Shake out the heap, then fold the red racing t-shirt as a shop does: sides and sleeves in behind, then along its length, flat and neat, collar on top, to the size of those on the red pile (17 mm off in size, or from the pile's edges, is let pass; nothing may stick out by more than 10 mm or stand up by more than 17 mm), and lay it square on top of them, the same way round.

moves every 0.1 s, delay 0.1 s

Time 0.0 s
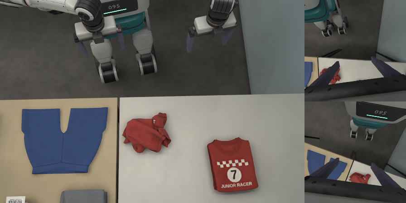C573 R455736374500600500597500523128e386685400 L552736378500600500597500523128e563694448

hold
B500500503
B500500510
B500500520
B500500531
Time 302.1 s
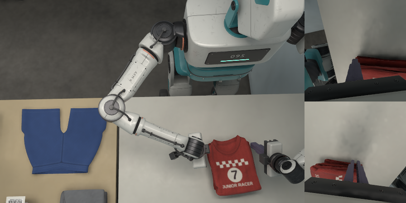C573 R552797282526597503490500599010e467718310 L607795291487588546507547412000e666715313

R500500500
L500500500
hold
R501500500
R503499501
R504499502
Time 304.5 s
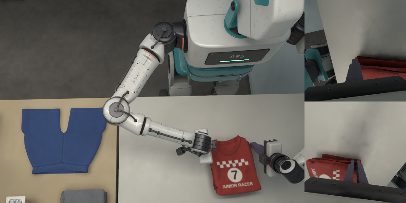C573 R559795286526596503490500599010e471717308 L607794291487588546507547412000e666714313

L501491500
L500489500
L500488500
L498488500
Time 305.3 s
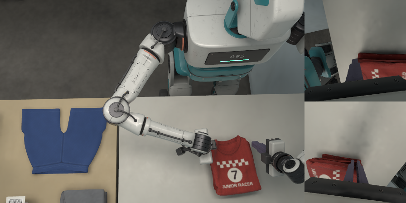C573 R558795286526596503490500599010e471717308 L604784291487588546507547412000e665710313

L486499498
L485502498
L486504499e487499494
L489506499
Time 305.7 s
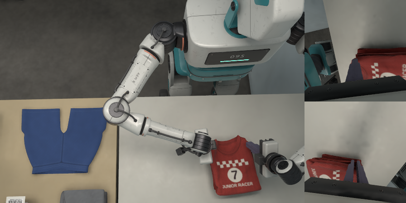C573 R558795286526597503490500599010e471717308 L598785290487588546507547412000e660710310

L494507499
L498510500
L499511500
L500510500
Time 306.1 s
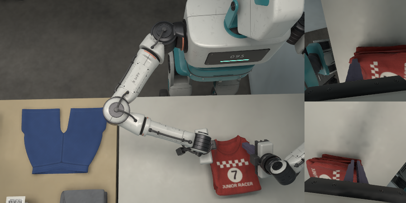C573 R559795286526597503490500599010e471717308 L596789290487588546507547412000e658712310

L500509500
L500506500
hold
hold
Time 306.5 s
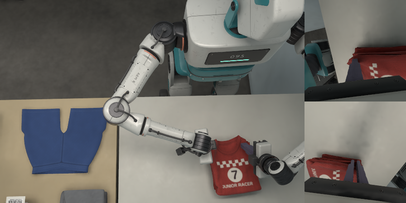C573 R559795286526596503490500599010e471717308 L596791290487588546507547412000e658714310

hold
R501500500 L501501499
R501500501 L502501500
R501500501 L503501500
R501500501 L503500500
R502500501 L503500501
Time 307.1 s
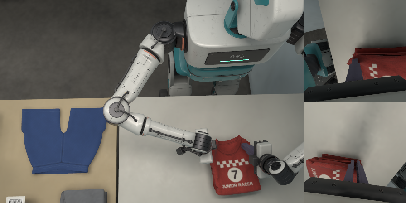C573 R559795286526596503490500599010e471717308 L597791290487588546507547412000e659714310

R502500501 L503500501
L503500500
R501500501 L503500500
L502501500
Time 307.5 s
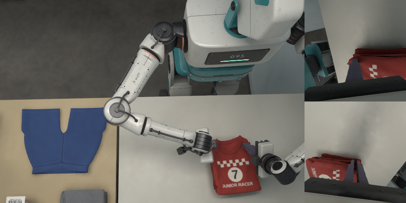C573 R559795287526597503490500599010e471717308 L599791290487588546507547412000e660714310

hold
hold
L500500500
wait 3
R496500500
R492500499 L501500500
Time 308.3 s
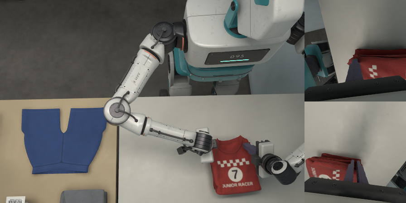C573 R559795287526596503490500599010e471717308 L599791290487588546507547412000e660714310

R489500499
R487499498500500500512 L502500500
R488494496500500499500
R490488493500500498523
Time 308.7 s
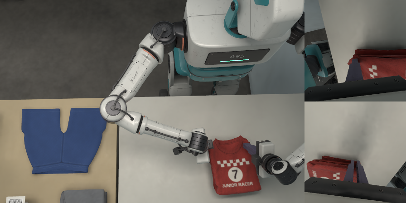C573 R554795286526596503490500599010e467716311 L599791290487588546507547412000e660714311

R492482492500500498500 L500497500
R493478490500500498530 L500493500
R493477489500500497500 L500488500
R493480490501500497516 L500484500500500500513
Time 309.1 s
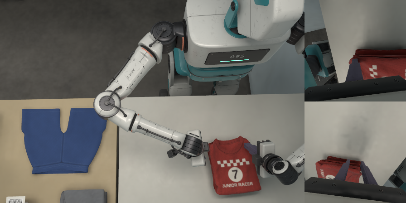C573 R551786282530595503490500599045e463714313 L599789290487588546507547412000e661712311

R493481490501500498500 L501481499498500499500
R493482490500500498516 L503480497497500499530e504483503
R492482489500500498500 L506481494497500500500
R492483489500500498516 L508482491496500500519
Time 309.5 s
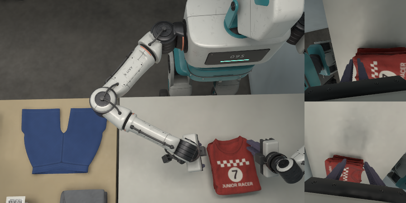C573 R547778278533594503490500599078e461712315 L600781289487590543507544410030e663706312

R493483489500500497500 L510482488496500499500
R492483489500500497516e497494503 L512482487496500499517
R492483488500500498500e497492503 L511483486496500500500
R493484489500500498512 L511483486495500500521
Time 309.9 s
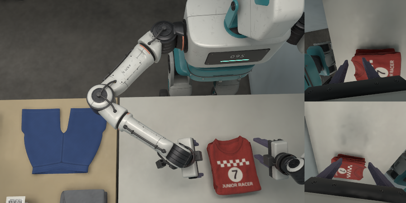C573 R544770272537593504489500599110e459709316 L605773284488592537508538408063e665702314

R494485490501500498500 L510483486494500499500
R494487491500500498506 L509484486493500498522
R496490493500500499500 L508485484493499498500
R497494495 L508485484493499498516
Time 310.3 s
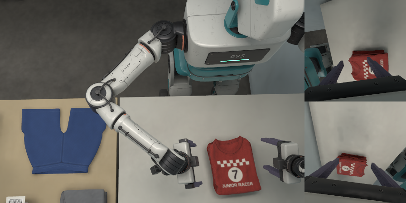C573 R541764268540591504489500599128e459708317 L609765278489595528509529405106e666697315

R499497497 L508487485493500499500
L507489486494500499507
L505492489496500499500
L503494493497500499500
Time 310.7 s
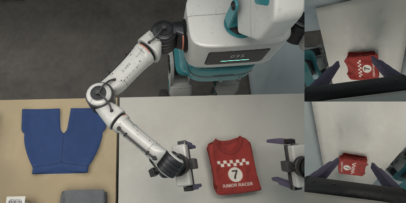C573 R540762267540592504490500599128e460708316 L612760271491598519510519402128e667695316

L501497497
hold
R500500500500500499500
hold
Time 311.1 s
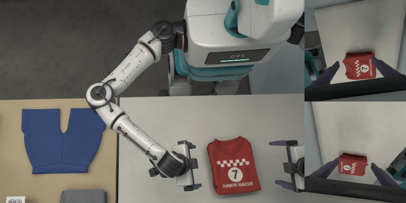C573 R541762267540591504489500599128e459708316 L613758270491598517510517402128e667694316

hold
hold
hold
R500504502500500501491 L500503502501500500491
R501507504500500502473 L500506504502500500471e499499500
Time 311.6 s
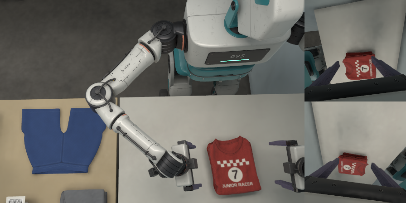C573 R541762267541591504490500599128e459708317 L613759270491598517510518402128e667695316

R502511506500500502500 L500510507504500501500
R503514507500500502460 L499512509505500502460
R505517509500500503473 L499516512507500502460
R506519510499500503466 L499518513508501501460
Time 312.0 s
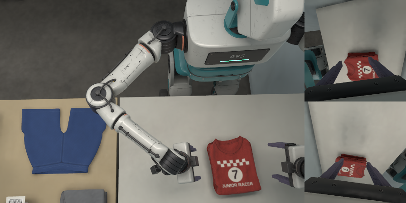C573 R542768270538593504490500599076e460710316 L613764273490597523509524403083e667697316

R506520511499500503500e501502499 L499519513508501501471
R506520511500500503480e502502498 L499518513508500501475
R507519511500500503500e505501496 L499518514507500501500
R508519511500500503487e506503495 L499518514505500501487
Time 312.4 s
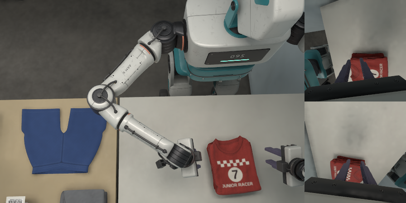C573 R544777275533594504490500599035e461711315 L612772279488593535508536407030e667703314

R508517511499500503500 L498517514504500501500
R509517512499500503488 L498517515504500501490
R509518511500500503500 L498518514505500501500
R510519509500500503497 L498518511505500500495
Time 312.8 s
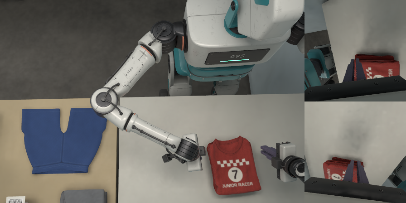C573 R548785280528596503490500599010e464713313 L611780286487590542507543410004e668708314

R509520506 L497519508503500500500
R508520504500500501495 L497519505e499507499
R507519503 L498518503501500500500e497507498
R506516502 L498516501e497508498
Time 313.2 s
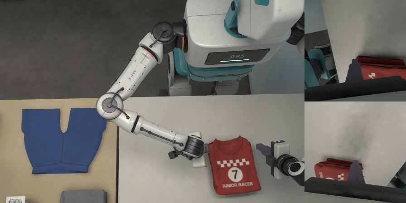C573 R552794283526597503489500599000e467716310 L610788289487588545507547412000e667712314

R504513501 L498513501e497504499
R502509500 L499509501e499503499
R501504499 L500504500
hold
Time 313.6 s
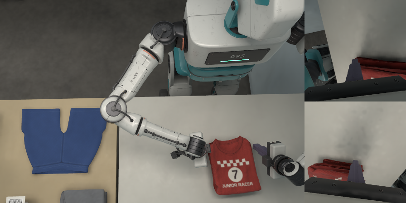C573 R554799283526597503490500599000e469718309 L610793290487588546507547412000e666714313

hold
hold
R501500501 L498500500
R503500501 L497500500
